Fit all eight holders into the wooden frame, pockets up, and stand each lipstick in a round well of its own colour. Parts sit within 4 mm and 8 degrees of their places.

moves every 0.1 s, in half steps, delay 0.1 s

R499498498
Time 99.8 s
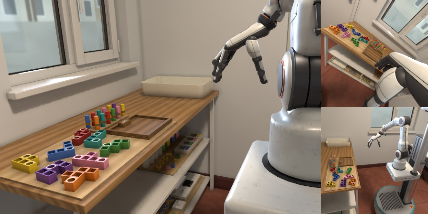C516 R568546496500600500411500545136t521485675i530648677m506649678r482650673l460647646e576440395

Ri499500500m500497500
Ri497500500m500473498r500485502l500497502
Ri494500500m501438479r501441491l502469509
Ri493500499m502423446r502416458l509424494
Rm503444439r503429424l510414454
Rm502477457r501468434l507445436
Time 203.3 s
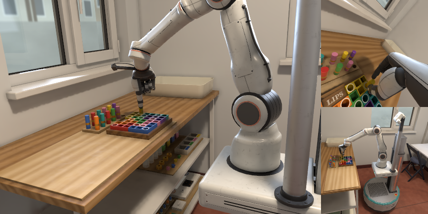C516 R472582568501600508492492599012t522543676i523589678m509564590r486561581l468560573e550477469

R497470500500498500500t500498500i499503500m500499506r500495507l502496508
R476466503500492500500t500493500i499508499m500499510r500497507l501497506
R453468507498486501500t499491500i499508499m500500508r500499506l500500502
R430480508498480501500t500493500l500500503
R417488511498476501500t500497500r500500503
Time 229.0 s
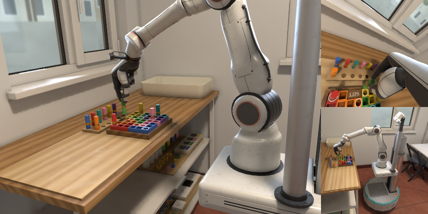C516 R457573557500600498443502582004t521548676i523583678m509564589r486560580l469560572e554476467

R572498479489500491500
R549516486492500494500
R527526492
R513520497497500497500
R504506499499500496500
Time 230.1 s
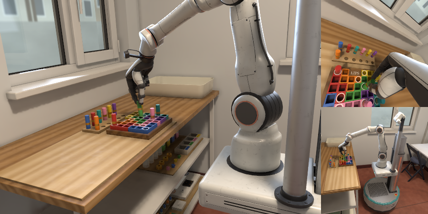C516 R471576553506599491443511581004t521548676i523583678m509564589r486560580l469560572e557475465

R498508504
R498506504503500503500t502511497i501490497r499501499
R505506496509500508500
R511506488515500511500
R508502488
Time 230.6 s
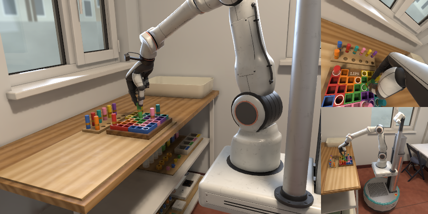C516 R471579554503600495443506582004t522548676i522584678m509564589r485561579l469560572e560474462

R503500495503500503500
hold
hold
R508508493508500506500
R512516487516500512500t501508498i501492498
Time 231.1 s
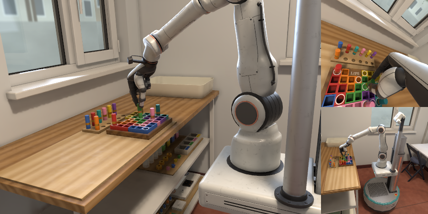C516 R471579553500600499443501582004t522548676i522584678m509564589r485561579l469560572e561474460

R509516486514500509500t500503499i500497499
R503514495t500499500i500501500
R500510500t500498500i500501500
Rt500498500i500502500
Rt500498500i500502500
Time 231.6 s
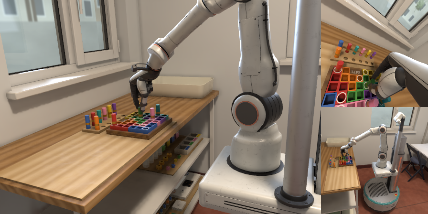C516 R473583552495600506443492582007t522546676i522585678m509564589r485561579l469560572e563474458

Rt500498500i500503500
R502494499i500503500m500498504r500498503l501498503
R502490499t499499500i499502500m500499506r500499505l500498504
R500478500m500499511r501496507l501497508
R496470498t499497500i499503500m500500509r500498508l501499504
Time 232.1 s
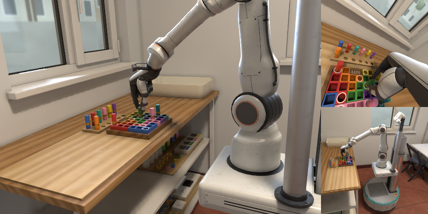C516 R473582551495600506443492582010t522544676i522589678m509562593r486559583l469558575e564474458

R479464492t500492500i500508500r500500506
R459466483t500491500i500509499m499500503r500500506l500500502
R434474476i500506500m499500503r500500503
R417484469m499500503r500500503l500500502
R410492467m500500503r500500502l501500502
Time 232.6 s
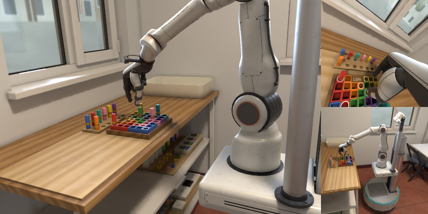C516 R461574547495600506443492582024t521535676i522598678m509562603r486557592l469557581e561474459

R410496467r500500501l501500502
R410500467
R412502466498498501500l500499502
R416506467
R427510474
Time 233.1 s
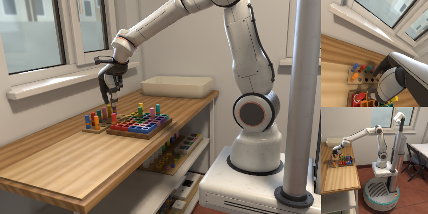C516 R437574538496600505443493582025t521534676i522599678m509562605r486557594l469556584e546477464

R449518481l501500501
R471524488
R489516494
R499504498
hold
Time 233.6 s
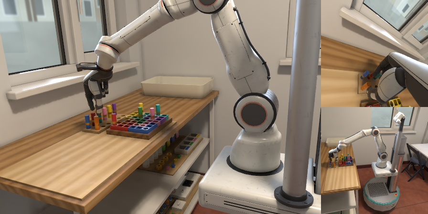C516 R426578535495600505442493581025t521534676i522599678m509562605r486557594l470556585e540480466

R503498500500500500500
hold
hold
R503510500t500502501i500496500
R504520499t500508501i500491500
R503524497t500512500i500487500
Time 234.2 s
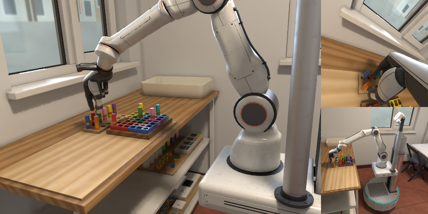C516 R426580535496600505442493582023t521535677i522597678m509562605r486557594l470556585e539480466

R502520499t500505499i500495499
R501518502t500506498i500494498m500500499r500500499l500500499
R503516500t500501500i500497500m500500501r500499500l500499500
R503512500t500502501i500498501r500499500
R502508499t500502501i500499501m500500501r500500501
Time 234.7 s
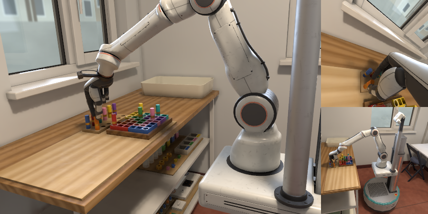C516 R426586535495600505442493581007t522545676i522586678m509562605r486557594l470555584e537481467

Rt500501500i500498500r500501500l500501500
R503500500t500507498i501492498m500500497r500501498l501501498
R503498500t501511497i502488497m500499495r500500496l501501496
Rt501512496i502488496r500500496
Rt501512497m500500495r500500496l501501496
